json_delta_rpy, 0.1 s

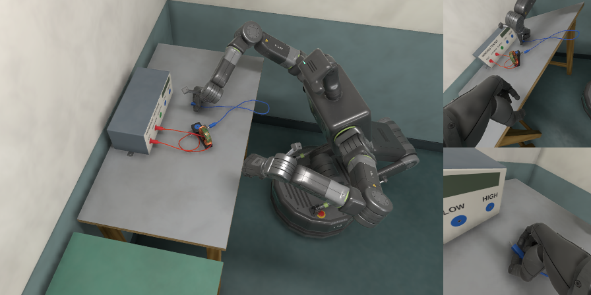R 644 -243 818, 30 -4 -95, -15 -99 -1, 12, tips 17 28 106, 17 66 108, 7 44 74, -10 40 65, -22 39 59. L 519 237 941, -9 -6 -99, -54 84 0, 12, tips 15 -28 124, 15 -66 126, 6 -44 74, -10 -40 66, -21 -39 60. Base. Camera 826 852 2056, -16 -55 -82, -96 27 1

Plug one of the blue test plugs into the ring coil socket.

{"right": {"position": {"x": -0.7, "y": 0.0, "z": -0.8}, "rotation": {"roll": -0.3, "pitch": -1.5, "yaw": 2.8}}, "left": {"grip": 0.12}}
